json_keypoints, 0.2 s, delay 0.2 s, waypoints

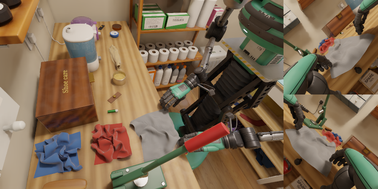R 335 19 14, 38 12 -92, 87 29 39, 68, tips 15 5 124, 21 88 125, 4 88 125, -13 89 122, -27 91 109. L 329 222 11, 37 -12 -92, -87 30 -39, 68, tips 15 -5 124, 21 -87 125, 4 -88 126, -13 -89 122, -27 -90 109. Base. Camera 647 362 614, -24 -58 -78, -96 27 10
{"right": {"points": [290.1, 5.7, 124.0, 296.7, 6.8, -3.7, 373.7, 32.2, 31.0], "thumb": [15.0, 4.7, 124.4], "index": [20.9, 87.6, 125.1], "middle": [4.0, 88.0, 125.4], "ring": [-12.5, 89.0, 121.7], "little": [-27.4, 91.0, 108.6]}, "left": {"points": [284.3, 235.9, 121.9, 290.8, 235.1, -5.7, 367.1, 209.0, 28.4], "thumb": [15.0, -5.2, 124.3], "index": [20.9, -87.3, 125.1], "middle": [4.3, -88.4, 125.5], "ring": [-12.8, -88.5, 121.8], "little": [-27.4, -89.8, 108.9]}, "base": [0.0, 0.0, 0.000]}

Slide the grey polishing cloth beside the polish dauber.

{"right": {"points": [275.4, 9.6, 105.1, 312.3, 18.5, -16.6, 378.5, 36.8, 35.2], "thumb": [15.0, 6.0, 124.4], "index": [20.9, 87.3, 125.6], "middle": [4.0, 86.7, 124.9], "ring": [-12.6, 88.7, 121.7], "little": [-27.4, 89.8, 109.3]}, "left": {"points": [272.0, 228.0, 101.4, 308.9, 218.6, -20.1, 374.5, 199.8, 31.3], "thumb": [15.0, -6.6, 124.3], "index": [20.9, -87.0, 125.6], "middle": [4.2, -88.4, 125.5], "ring": [-12.8, -88.2, 121.8], "little": [-27.3, -89.8, 109.2]}, "base": [0.0, -0.4, 0.000]}
